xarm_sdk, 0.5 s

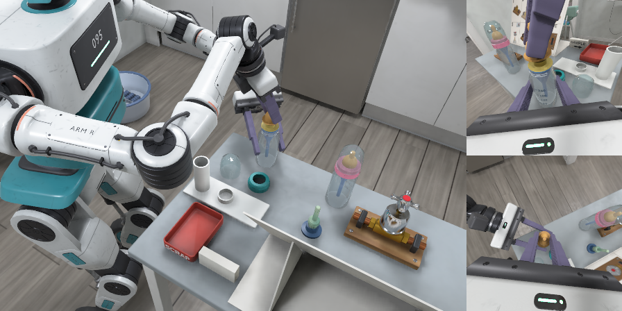R 522 67 169, 34 22 -91, 55 -84 0, 29. L 525 54 62, 33 -84 -44, -93 -37 0, 57. Base. Camera 513 -672 773, -8 69 -72, 99 14 2
right.set_servo_cartesian([522.2, 67.5, 169.2, 179.9, -24.0, 33.4])
right.set_gripper_position(194)
left.set_servo_cartesian([525.4, 54.3, 62.5, 179.5, -63.8, -68.0])
left.set_gripper_position(376)
base.move(0.0, 0.0, 0.0)

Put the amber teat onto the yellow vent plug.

right.set_servo_cartesian([520.9, 66.5, 161.8, 180.0, -24.2, 33.3])
right.set_gripper_position(185)
left.set_servo_cartesian([525.4, 54.1, 62.6, 179.6, -63.8, -68.0])
left.set_gripper_position(347)
base.move(-0.1, 0.0, 0.0)
